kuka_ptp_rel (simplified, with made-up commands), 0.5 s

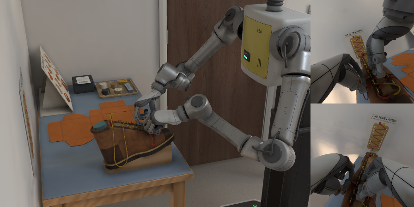R joints 34 25 -52 117 12 -79 77, 591 7 183, 5 36 -93, 100 0 6, 5, tips 17 36 123, 18 66 124, 6 47 80, -11 43 71. L joints 21 30 -54 117 -19 -62 80, 591 49 170, 41 -32 -86, -90 -2 -42, 0, tips 18 -44 123, 20 -57 124, 7 -48 70, -11 -46 62. Torso joints 831. Base. Camera 941 1406 935, -24 -88 -41, -96 27 -2

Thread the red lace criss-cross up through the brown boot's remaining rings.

R: PTP_REL {A1 -0.11, A2 -0.66, A3 -0.40, A4 -1.55, A5 0.25, A6 0.52, A7 -0.12}
L: PTP_REL {A1 1.10, A2 -2.24, A3 -1.28, A4 -1.37, A5 -1.25, A6 -1.69, A7 0.75}
